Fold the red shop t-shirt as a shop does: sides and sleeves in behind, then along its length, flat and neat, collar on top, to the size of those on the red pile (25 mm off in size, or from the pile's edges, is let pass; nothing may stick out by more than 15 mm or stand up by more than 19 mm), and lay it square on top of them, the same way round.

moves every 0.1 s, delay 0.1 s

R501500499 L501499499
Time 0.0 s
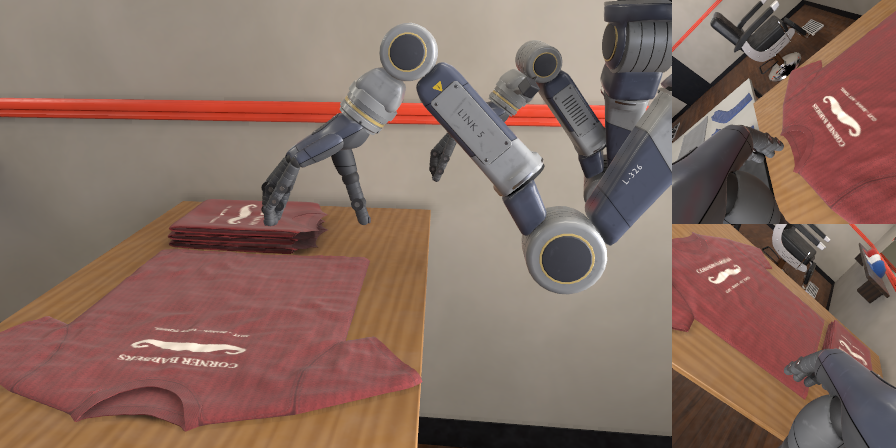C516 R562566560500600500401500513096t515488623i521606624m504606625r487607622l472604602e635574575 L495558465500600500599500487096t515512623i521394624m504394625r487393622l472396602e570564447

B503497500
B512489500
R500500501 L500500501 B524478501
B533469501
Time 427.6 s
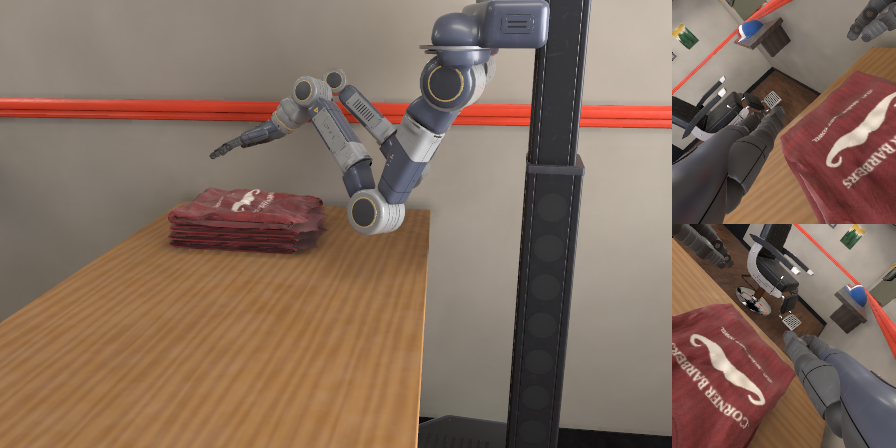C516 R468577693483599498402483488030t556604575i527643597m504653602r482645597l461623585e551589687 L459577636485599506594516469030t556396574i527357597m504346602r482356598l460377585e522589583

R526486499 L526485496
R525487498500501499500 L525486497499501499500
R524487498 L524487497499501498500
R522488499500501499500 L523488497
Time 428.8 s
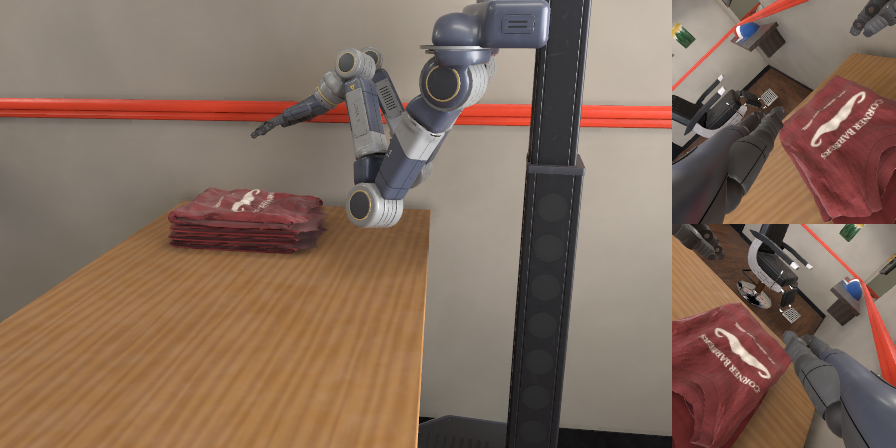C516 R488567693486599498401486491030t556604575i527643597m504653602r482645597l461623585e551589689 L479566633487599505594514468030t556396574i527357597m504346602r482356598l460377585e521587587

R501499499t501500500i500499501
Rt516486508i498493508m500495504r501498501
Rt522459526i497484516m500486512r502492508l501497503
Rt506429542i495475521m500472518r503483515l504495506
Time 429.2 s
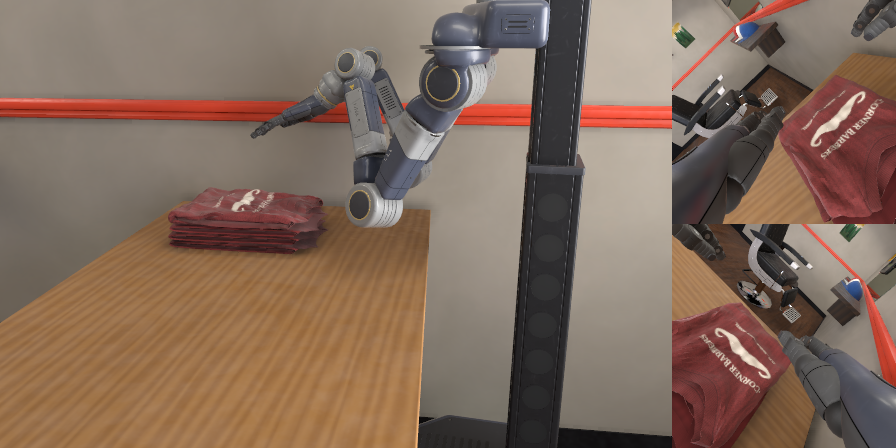C516 R488567693486599498401486491037t570590583i525636605m504647607r483642600l461623585e551589689 L479567633487599505594514468030t556396574i527357597m504346602r482356598l460377585e521587587

Rt466411542i496474517m500463517r504469520l507489512
Rt445423525m500473511r503475514l510484514
Rt453456508i499487506m500482505r502484508l507487511
Rt476477498r501491503l504493505
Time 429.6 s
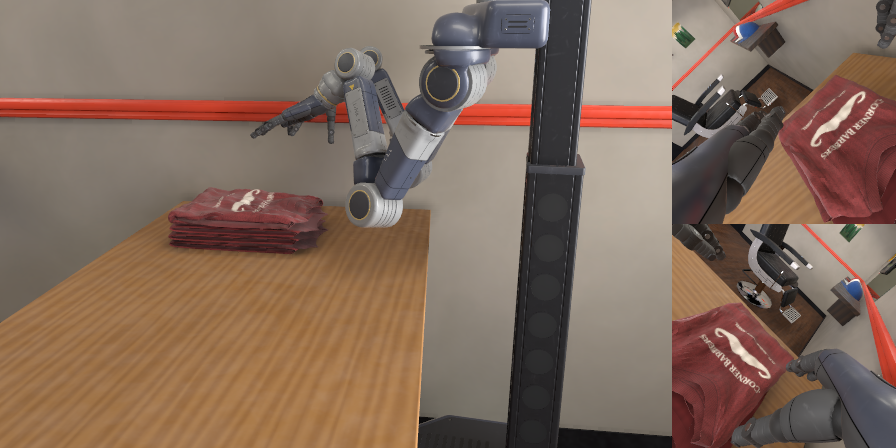C516 R488567693486599498401486491096t528497626i521607624m504611625r487613620l470607600e551589689 L479567633487599505594514468030t556396574i527357597m504346602r482356598l460377585e521587587

Rm500495500l501497502
R501501497t493495498
R502503493500501499500t495498499 L500499498500501500500
R504505488500501498500 L499499496
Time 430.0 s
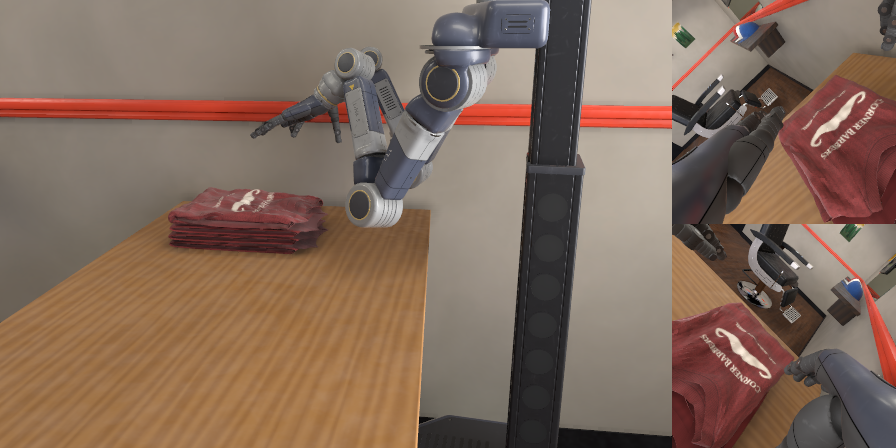C516 R488567691486599498401486491096t516488623i521606624m504606625r487607621l472602604e551589688 L479567633487599505593513467030t556396574i527357597m504346602r482356598l460377585e521587587

R504508484500500497500 L498499495500501500500
R504510482499500497500 L498500495500502501500
R504512481499500497500 L498500495500503501500
R504514481499500497500 L498500494
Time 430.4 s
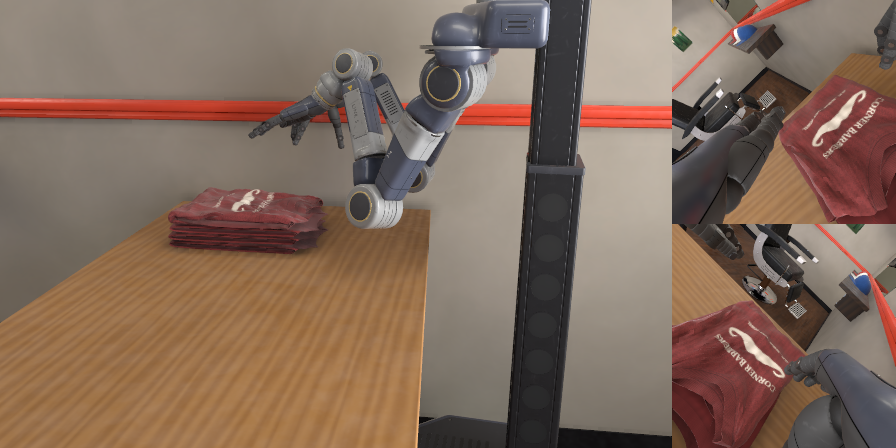C516 R490572684491600497401491492096t515488623i521606624m504606625r487607621l472602604e554591685 L478567631487599505592514464030t556396574i527357597m504346602r482356598l460377585e521588586

R505516480499500496500 L498500494500502500500
R505517480499500496500 L498501494500503500500
R504518480499500496500 L498501493500503501500
R504519482499500496500 L498501493501503501500
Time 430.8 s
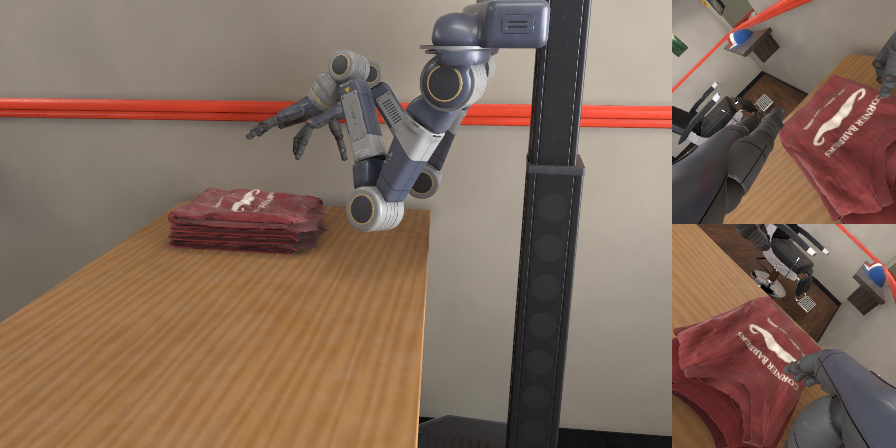C516 R492581675498600496400498492096t515488623i521606624m504606625r487607621l472602604e559594681 L476567628486599506591515460030t556396574i527357597m504346602r482356598l460377585e521589584

R504521483499500496500 L497500494501503501500
R503521484499500496500 L497501494500503500500
R502521486499500496500 L498501495500502500500
R502521488499500498500 L498501495500502501500
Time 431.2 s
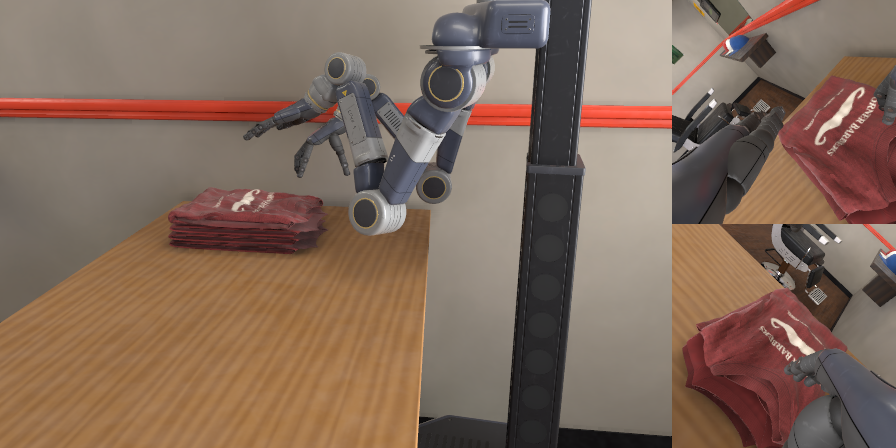C516 R493589669503600494400503492096t515488623i521606624m504606625r487607621l472602603e566596677 L475568626487599507589515457030t556396574i527357597m504346602r482356598l460377585e522589582

R502520489 L498501495500503501500
R503520491l500502499 L499501495501503501500
R502519493500500500500 L499501496501502501500
R501517494 L499502497500502501500
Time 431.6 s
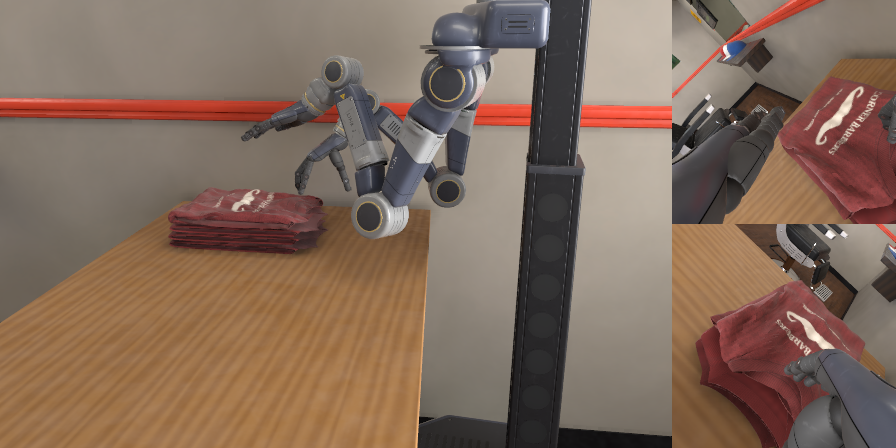C516 R493599664504600494400504492096t515488623i521606624m504606625r487607621l472604603e574598674 L474568624485599508587517453030t556396574i527357597m504346602r482356598l460377585e524590580

R501514495 L499502497
R502510497 L499501498500501500500
R501505498
hold
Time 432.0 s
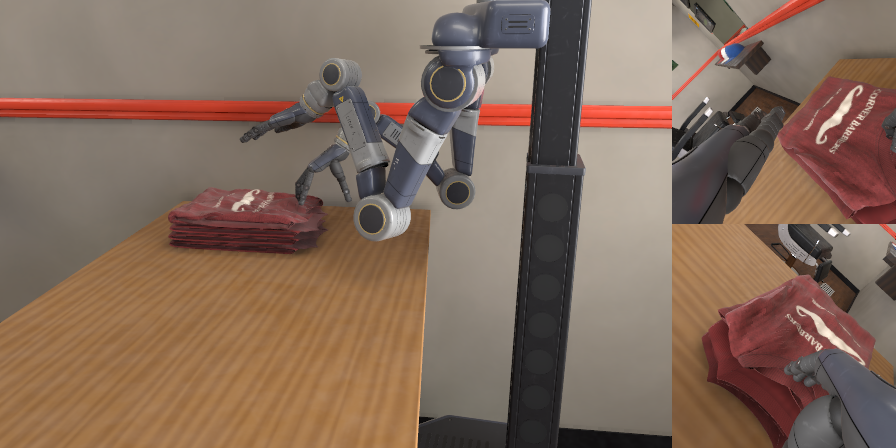C516 R493603663504600494400504492096t515488623i521606624m504606625r487607621l472604602e578598673 L473569624485599508586517452030t556396574i527357597m504346602r482356598l460377585e524591579

R501499500 L501499499
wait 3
R500500500
hold
hold
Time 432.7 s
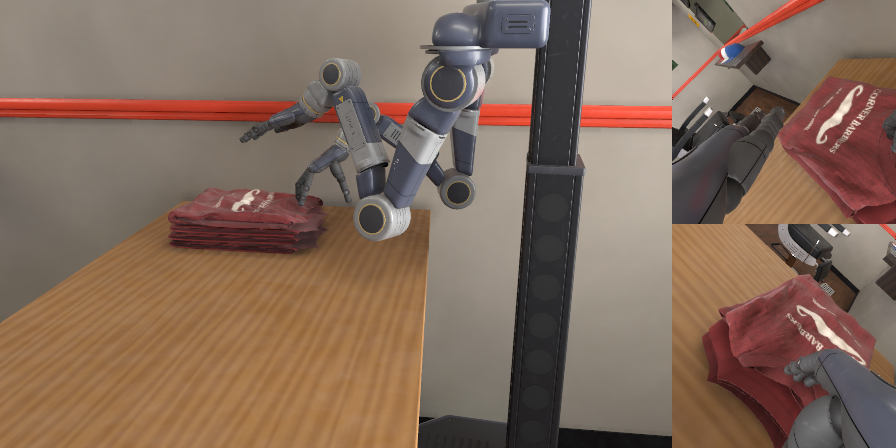C516 R493603663504600494400504492096t515488623i521606624m504606625r487607621l472604602e578598673 L473569624485599508586517452030t556396574i527357597m504346602r482356598l460377585e524591579

R501499500
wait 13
R500501500
R500503500
R500504500
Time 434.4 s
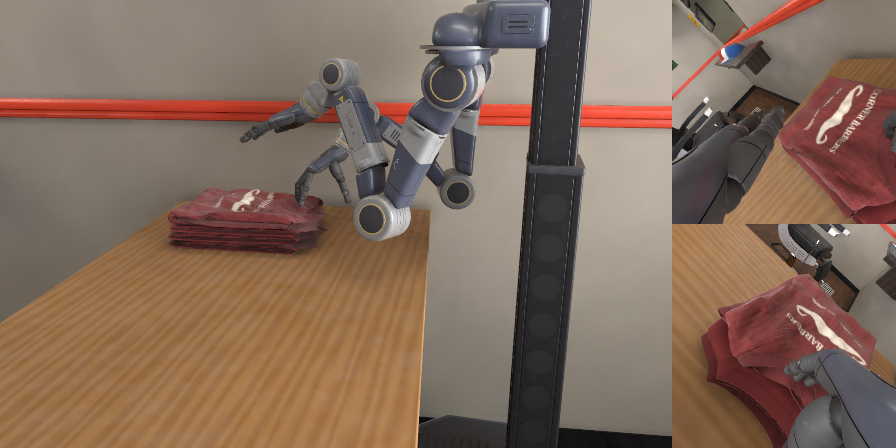C516 R493604664504600494400504492096t515488623i521606624m504606625r487607621l472604602e578598673 L473569624485599508586517452030t556396574i527357597m504346602r482356598l460377585e524591579

R499505500
R499505500
R500504500499500500500
hold
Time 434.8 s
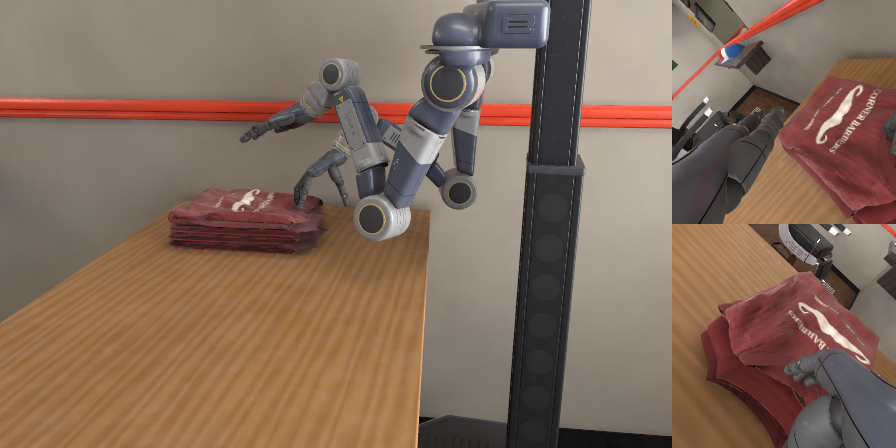C516 R492606664504600493400504492096t515488623i521606624m504606625r487607621l472604602e579598673 L473569624485599508586517452030t556396574i527357597m504346602r482356598l460377585e524591579

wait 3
R501500499
R501501499
hold
hold
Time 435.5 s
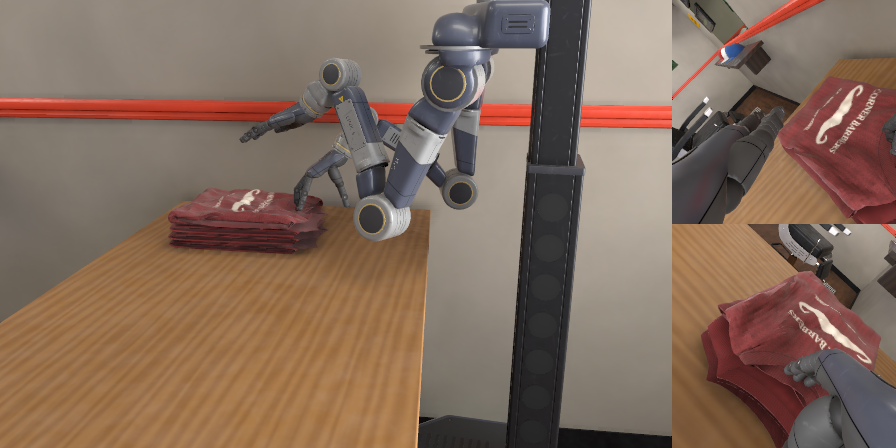C516 R492606664504600493400503492096t515488623i521606624m504606625r487607621l472604602e579598673 L473569624485599508586517452030t556396574i527357597m504346602r482356598l460377585e524591579

R501501500
hold
R501501500
hold
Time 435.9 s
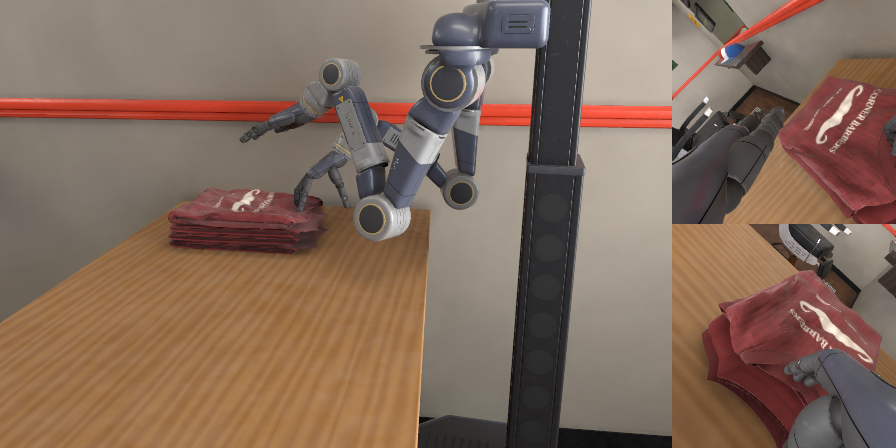C516 R492607664504600493400504492096t515488623i521606624m504606625r487607621l472604602e580598672 L473569624485599508586517452030t556396574i527357597m504346602r482356598l460377585e524591579

hold
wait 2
R501501499
hold
R501501499
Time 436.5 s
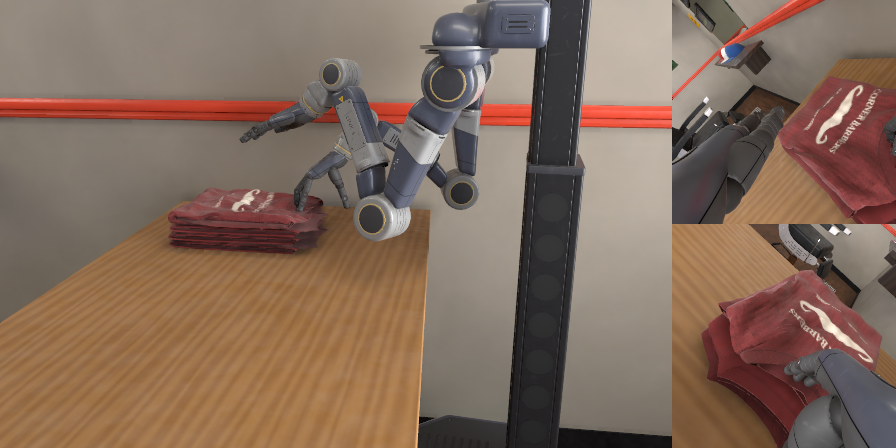C516 R492607664504600493400503492096t515488623i521606624m504606625r487607621l472604602e580598672 L473569624485599508586517452030t556396574i527357597m504346602r482356598l460377585e524591579

R501501500
R501501500
hold
R501501499m500500501
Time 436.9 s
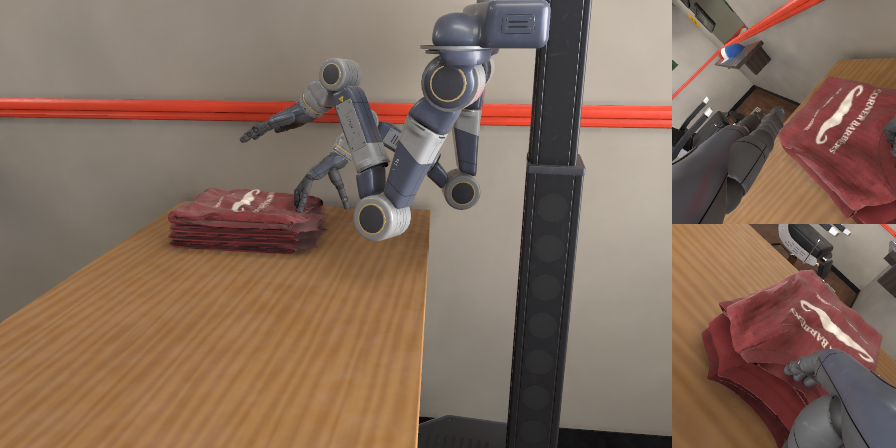C516 R492607664503600493400503492096t515488623i521606624m504606625r487607621l472604602e581598672 L473569624485599508586517452030t556396574i527357597m504346602r482356598l460377585e524591579

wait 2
L501500500
R502502499m501500500
R503502499
R504502499
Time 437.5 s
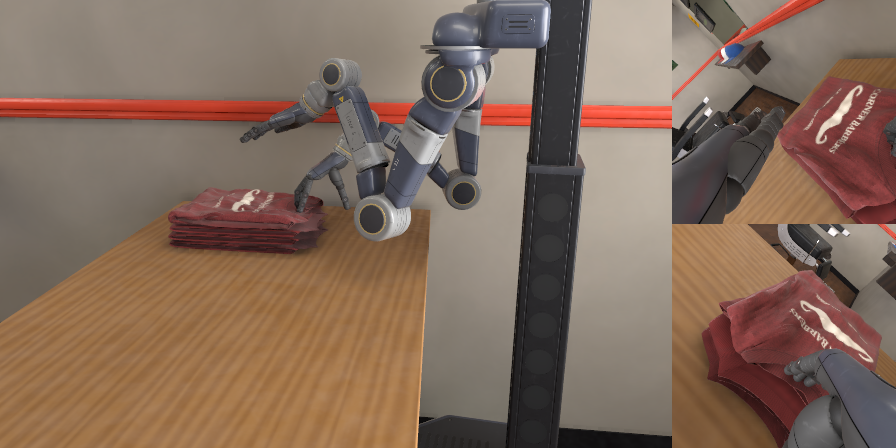C516 R493608663503600493400502492096t515488623i521606624m504607625r487607621l472604602e581598672 L473569624485599508586517452030t556396574i527357597m504346602r482356598l460377585e524591579

R504502499
R505502499
R505502499m501497501
R505502499
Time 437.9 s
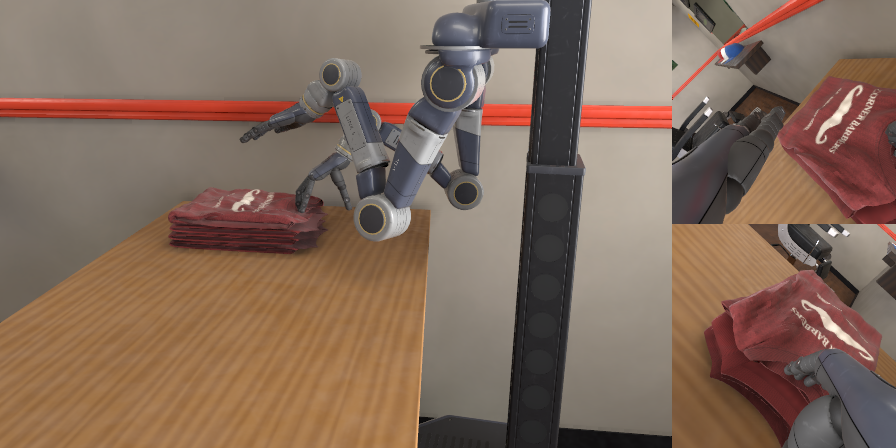C516 R494608663503600493400502492096t515488623i521606624m504609625r488607621l472604602e583599672 L473569624485599508586517452030t556396574i527357597m504346602r482356598l460377585e524591579

R505502499m501495501
R505502499r500500501
R505502499m501494501
R504502499m500494501
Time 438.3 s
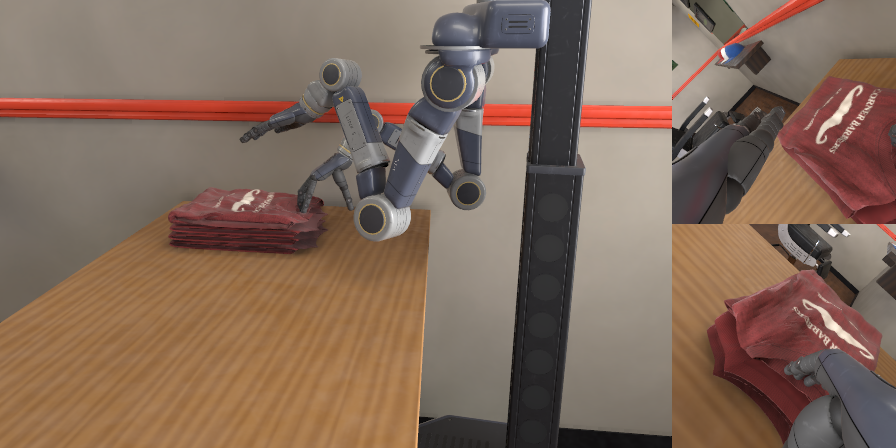C516 R495608663503600493400502492096t515487623i521606624m504609625r488607622l472604602e584599671 L473569624485599508586517452030t556396574i527357597m504346602r482356598l460377585e524591579

R504502499m500493501
R505502499m500494501r500500499
R505502499
R505502499m500494502
